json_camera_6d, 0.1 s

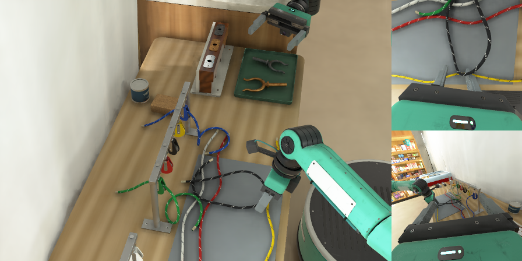R 203 -251 1357, -59 61 -52, -80 -43 41, 110. L 168 172 1241, -30 70 65, 42 -51 75, 44. Base. Camera 1031, 0 -71 -70
{"right": {"position": [0.203, -0.251, 1.357], "rotation": [-0.027, -0.662, -0.749, -0.805, -0.430, 0.409], "gripper": 0.110}, "left": {"position": [0.168, 0.172, 1.241], "rotation": [-0.856, -0.497, 0.140, 0.420, -0.512, 0.750], "gripper": 0.044}, "base": [0.000, 0.000, 0.000]}

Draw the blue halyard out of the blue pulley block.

{"right": {"position": [0.203, -0.251, 1.357], "rotation": [-0.026, -0.663, -0.748, -0.805, -0.430, 0.409], "gripper": 0.110}, "left": {"position": [0.168, 0.172, 1.241], "rotation": [-0.856, -0.498, 0.139, 0.420, -0.511, 0.750], "gripper": 0.044}, "base": [0.000, 0.000, 0.000]}
